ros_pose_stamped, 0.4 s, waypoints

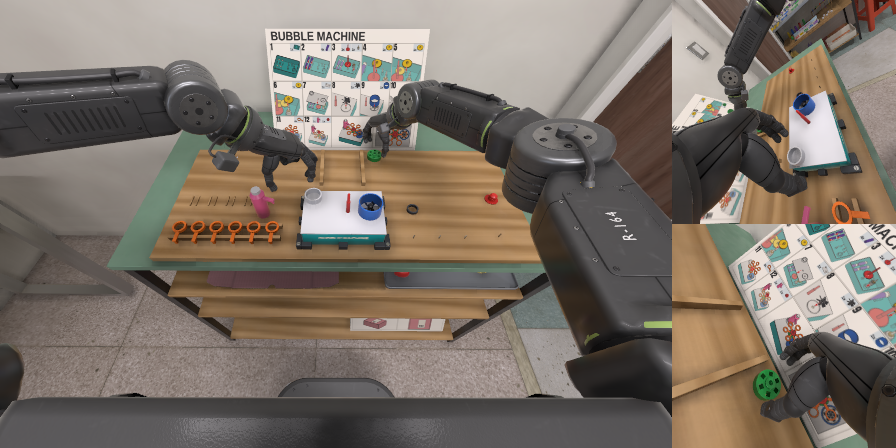R 720 -108 57, 0 1 -100, 86 50 0, 60, tips 12 3 104, 20 76 105, 6 76 105, -8 34 55, -18 33 50. L 476 84 171, 0 -1 -100, -42 91 -1, 57, tips 13 -5 104, 20 -74 105, 5 -74 105, -8 -33 55, -18 -33 50. Base. Head 0 54. Camera 127 1 523, 58 0 -82, 0 -100 0
right_pose: {position: {x: 0.7205, y: -0.1080, z: 0.0574}, orientation: {x: -0.499, y: -0.867, z: -0.002, w: 0.003}}
right_gripper: {position: 0.0604}
right_thumb: {thumb_x: 0.0123, thumb_y: 0.0029, thumb_z: 0.1040}
right_index: {index_x: 0.0203, index_y: 0.0756, index_z: 0.1052}
right_middle: {middle_x: 0.0056, middle_y: 0.0762, middle_z: 0.1054}
right_ring: {ring_x: -0.0081, ring_y: 0.0336, ring_z: 0.0550}
right_little: {little_x: -0.0182, little_y: 0.0330, little_z: 0.0496}
left_pose: {position: {x: 0.4759, y: 0.0839, z: 0.1709}, orientation: {x: -0.217, y: 0.976, z: -0.004, w: 0.001}}
left_gripper: {position: 0.0567}
left_thumb: {thumb_x: 0.0126, thumb_y: -0.0045, thumb_z: 0.1042}
left_index: {index_x: 0.0200, index_y: -0.0736, index_z: 0.1053}
left_middle: {middle_x: 0.0049, middle_y: -0.0742, middle_z: 0.1051}
left_ring: {ring_x: -0.0081, ring_y: -0.0334, ring_z: 0.0553}
left_little: {little_x: -0.0177, little_y: -0.0329, little_z: 0.0498}
base: {forward: 0.0000, left: 0.0000, turn_left: 0.000}
head: {pan: 0.002, tilt: 0.951}

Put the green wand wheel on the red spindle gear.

right_pose: {position: {x: 0.7206, y: -0.1077, z: 0.0571}, orientation: {x: -0.502, y: -0.865, z: -0.002, w: 0.001}}
right_gripper: {position: 0.0602}
right_thumb: {thumb_x: 0.0123, thumb_y: 0.0033, thumb_z: 0.1040}
right_index: {index_x: 0.0203, index_y: 0.0758, index_z: 0.1051}
right_middle: {middle_x: 0.0048, middle_y: 0.0760, middle_z: 0.1046}
right_ring: {ring_x: -0.0081, ring_y: 0.0338, ring_z: 0.0544}
right_little: {little_x: -0.0179, little_y: 0.0330, little_z: 0.0490}
left_pose: {position: {x: 0.4684, y: 0.1907, z: 0.1600}, orientation: {x: -0.264, y: 0.964, z: 0.000, w: 0.000}}
left_gripper: {position: 0.0569}
left_thumb: {thumb_x: 0.0126, thumb_y: -0.0046, thumb_z: 0.1042}
left_index: {index_x: 0.0200, index_y: -0.0734, index_z: 0.1053}
left_middle: {middle_x: 0.0050, middle_y: -0.0740, middle_z: 0.1051}
left_ring: {ring_x: -0.0081, ring_y: -0.0329, ring_z: 0.0547}
left_little: {little_x: -0.0175, little_y: -0.0330, little_z: 0.0505}
base: {forward: 0.0002, left: 0.0001, turn_left: 0.001}
